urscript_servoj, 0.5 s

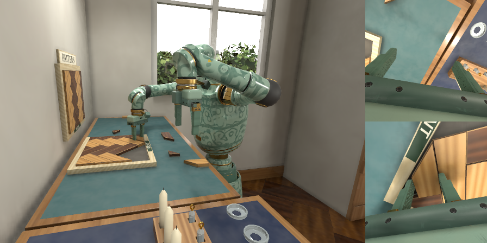R joints 98 14 -89 87 -130 108 -86, 526 -22 42, 0 0 -100, 82 57 0, 48. L joints 120 73 -86 94 152 -142 78, 482 456 213, -1 0 -100, 0 100 0, 110. Torso joints 212. Base. Camera 774 1027 378, -43 -87 -23, -90 43 3
servoj([1.7180, 0.2472, -1.5617, 1.5233, -2.2603, 1.8782, -1.5029]) # right
rq_move(143) # right
servoj([2.0944, 1.2697, -1.4945, 1.6375, 2.6472, -2.4758, 1.3586]) # left
rq_move(0) # left
set_torso([0.212])
set_base([0.000, 0.000, 0.0000])

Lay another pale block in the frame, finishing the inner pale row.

servoj([1.7192, 0.2457, -1.5619, 1.5196, -2.2589, 1.8788, -1.5052]) # right
rq_move(108) # right
set_base([0.000, 0.000, -0.0001])
